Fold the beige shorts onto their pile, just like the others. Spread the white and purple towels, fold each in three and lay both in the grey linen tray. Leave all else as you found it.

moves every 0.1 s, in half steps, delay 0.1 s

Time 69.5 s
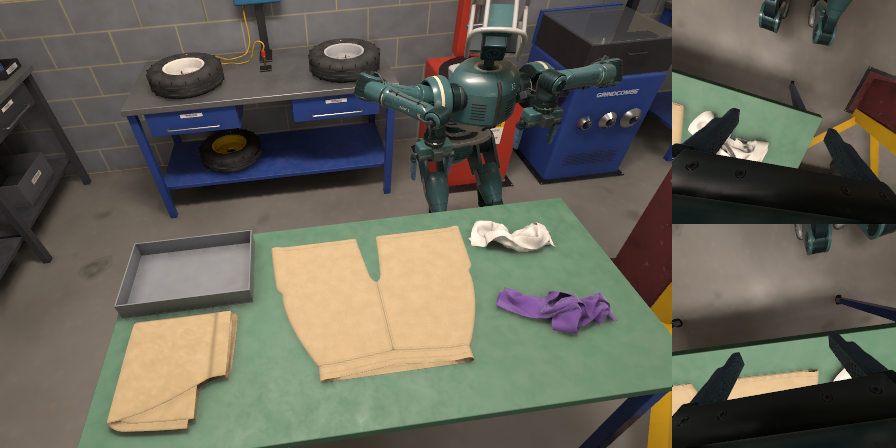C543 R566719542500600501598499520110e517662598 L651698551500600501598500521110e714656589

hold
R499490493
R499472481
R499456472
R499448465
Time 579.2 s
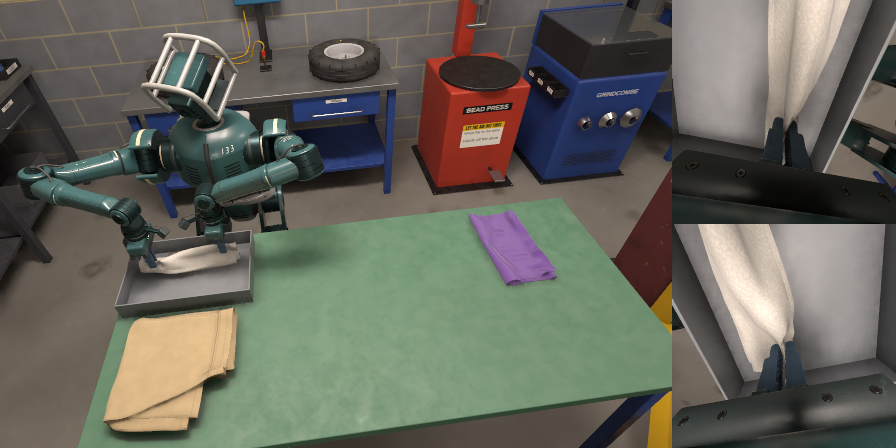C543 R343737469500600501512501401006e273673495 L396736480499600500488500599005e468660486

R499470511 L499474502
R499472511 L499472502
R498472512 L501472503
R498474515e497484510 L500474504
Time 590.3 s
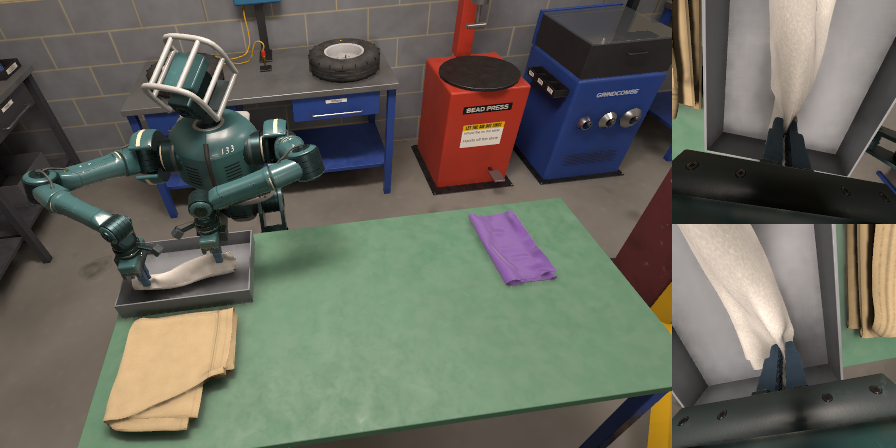C543 R345735449501600500512500401006e281672488 L398730464500600500487500599005e468661486

R501508494 L500508491
R501508494 L500508491e496500498
R501508494 L502508492e496496500
R500508496 L502508492e496500498
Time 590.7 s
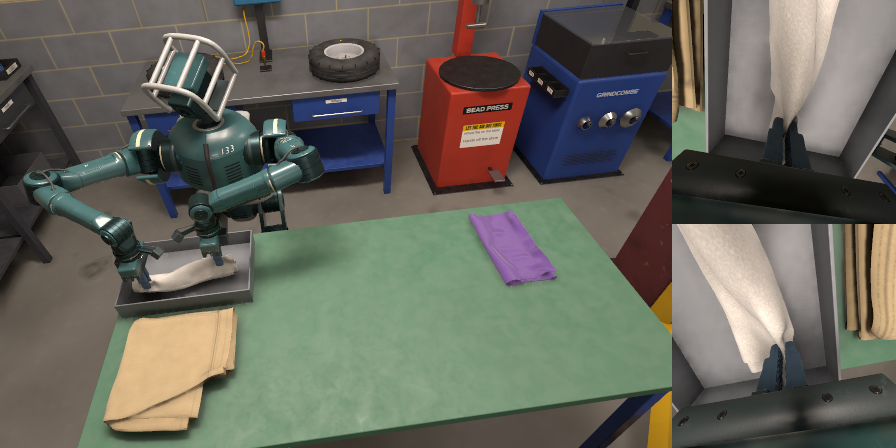C543 R345737448500600500512500401006e281673487 L398732463500600500487500599005e468661486

R500508496 L500508491
R500508496499502502500 L501510494
R499508497 L500510496
R500508500 L501510498
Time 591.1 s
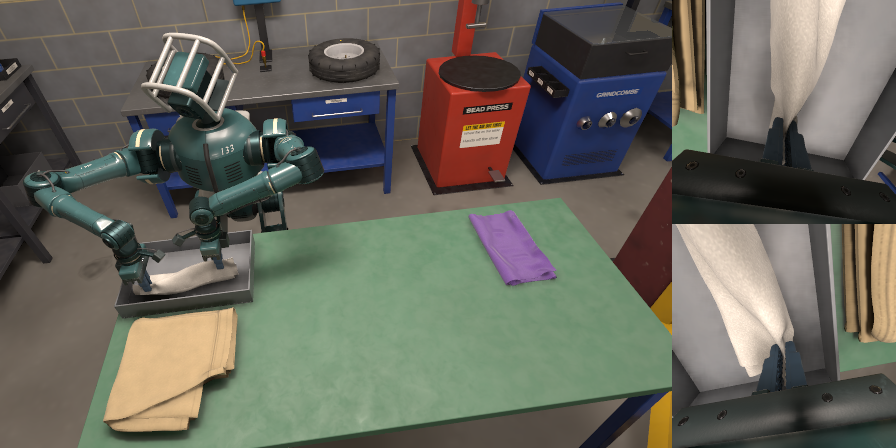C543 R346739447500600499512500401006e282673486 L398734461500600500487500599005e467662485

R500508500 L500510500
R500508500 L500510500
R500508504 L500512504
R498506508 L500512509
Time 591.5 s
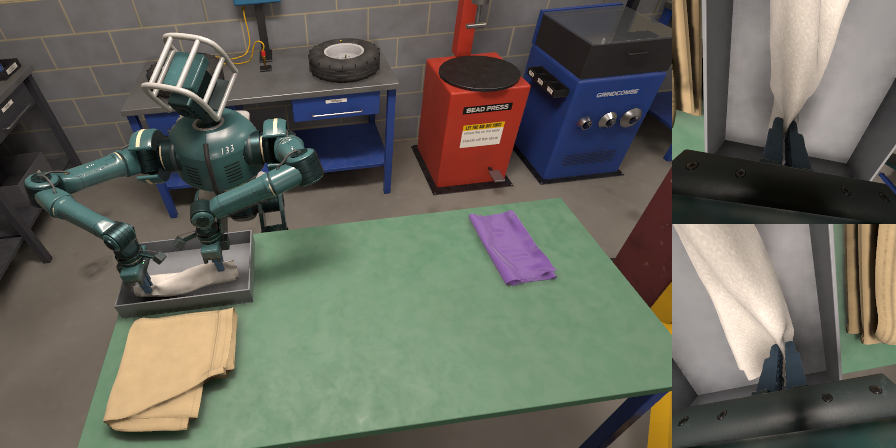C543 R346740447500600499512499401006e282674486 L398736461500600500487500599005e467663485

R499506511 L499510511
R499506513 L498510512
R498508515 L498510512
R498506512 L499510513
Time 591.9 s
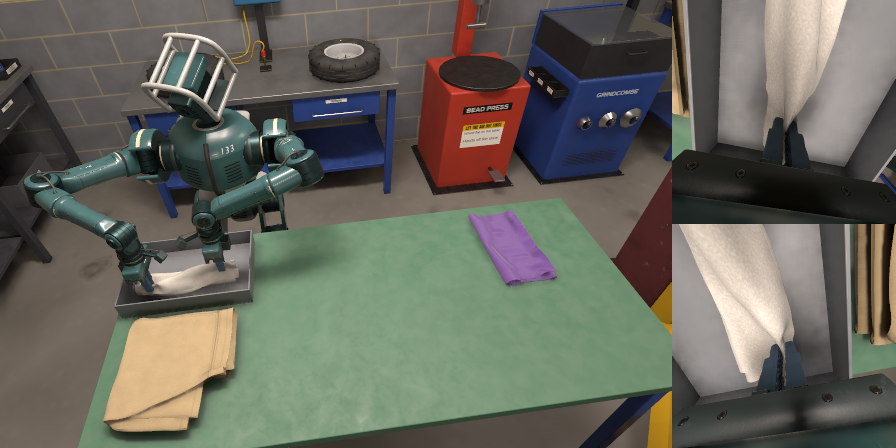C543 R345742449500600499512499401006e281674486 L398739463500600500487500599005e467664484

R498506512502500501500 L499508513
R498506512 L498508512
R498506512 L498508512
R498504512 L498508512
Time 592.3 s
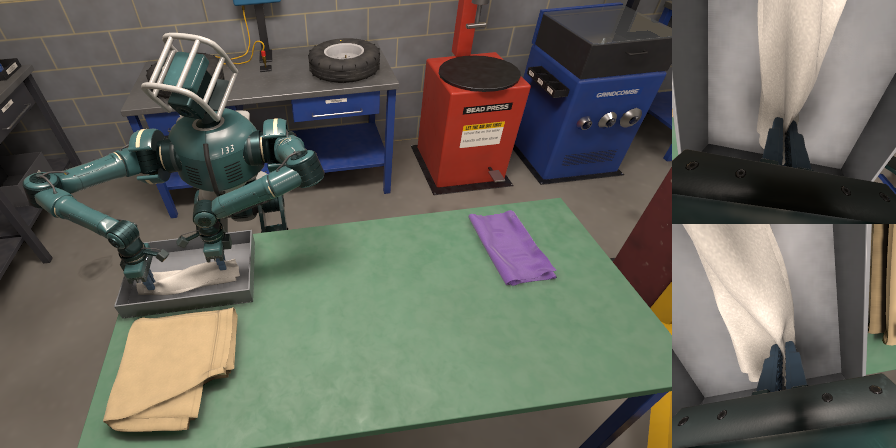C543 R345743452499600500512500401006e280675487 L398741466500600500487500599005e467664484

R498504512 L499506511
R500506512 L499506511
R500506512 L499506513
R499504511 L499506513
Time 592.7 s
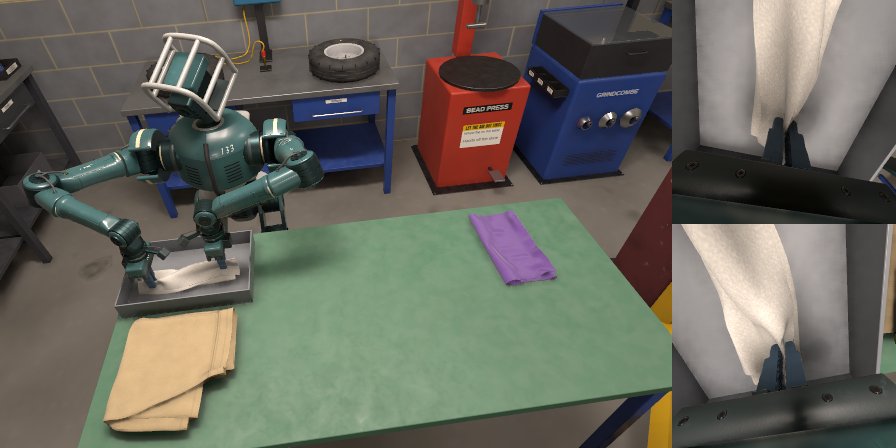C543 R345744455499600500512500401006e279675488 L397742469500600500487500599005e467664484

R497504510 L499506511
R499506511 L498506508
R500506509 L498506508
R499504506 L500504509
